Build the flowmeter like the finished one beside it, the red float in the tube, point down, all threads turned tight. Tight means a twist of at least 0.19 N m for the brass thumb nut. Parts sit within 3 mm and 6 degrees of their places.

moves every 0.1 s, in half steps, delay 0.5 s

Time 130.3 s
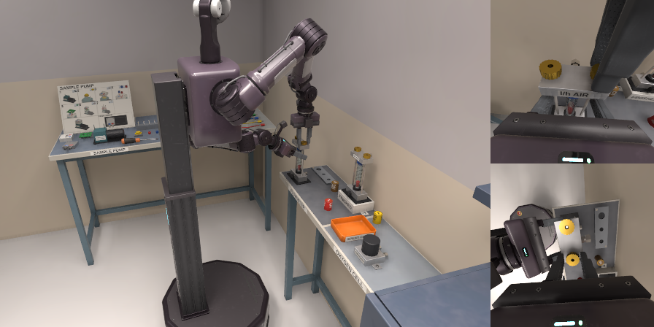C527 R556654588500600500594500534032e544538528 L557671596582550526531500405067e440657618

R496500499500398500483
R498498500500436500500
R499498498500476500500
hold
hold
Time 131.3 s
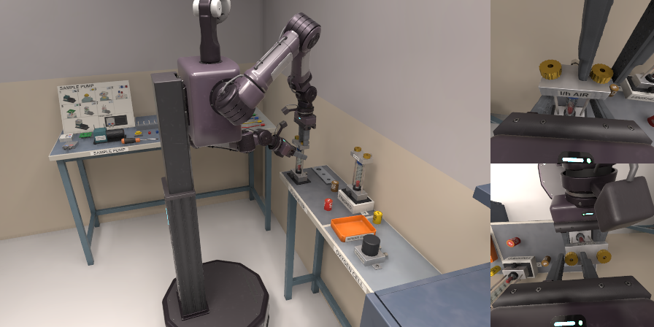C527 R556654588500600500469500595025e540535530 L557671596582550526531500405067e440656618

R498498501502596500500
R498498501502614500500
R498498501502614500500
R498498501500614500500
R498498500500614500500
R498498500502614499500
R498498500502614499500
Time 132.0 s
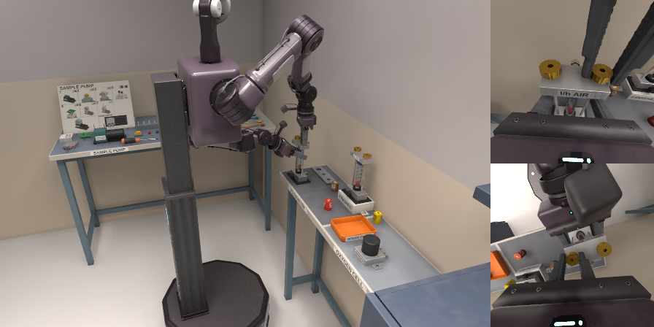C527 R556654588500600500503500600025e543537528 L557671596582550526530500405067e440656618

R496498499500612500500
R496498499500612500500e517528492
R496498499500614500500
R496498499500614500500
R496498499500612500500
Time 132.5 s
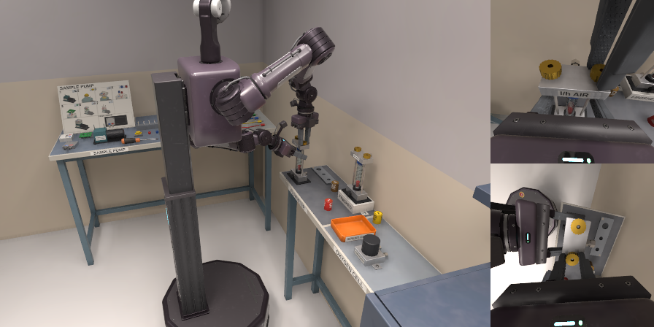C527 R556654588500600500590500544025e550545524 L557671596582550526530500405067e440656618

R496498501500612500500e512526495
R494498500500612500500
R494498500500612498500e509522496
R494498500500612500500e502506500
R496498501500612500500e500502502
